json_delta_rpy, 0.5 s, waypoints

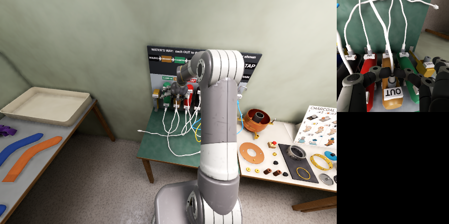R 747 -15 1042, 34 7 -94, 30 94 17, 3, tips 0 -16 157, 30 107 169, 0 10 158, -30 108 169. Base. Head -8 48. Camera 16 147 1712, 66 -9 -74, -14 -99 0

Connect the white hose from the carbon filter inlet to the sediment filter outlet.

{"arm": {"position": {"x": 15.8, "y": -9.5, "z": 1.2}, "rotation": {"roll": -0.1, "pitch": -0.2, "yaw": 0.0}, "grip": 0.00, "thumb": {"thumb_x": 0.0, "thumb_y": 6.6, "thumb_z": -2.7}, "index": {"index_x": 0.0, "index_y": -11.6, "index_z": 6.4}, "middle": {"middle_x": 0.0, "middle_y": -10.8, "middle_z": -5.0}, "ring": {"ring_x": 0.0, "ring_y": -9.6, "ring_z": 5.8}}, "base": {"forward": -0.2, "left": 0.0, "turn_left": 0.0}}
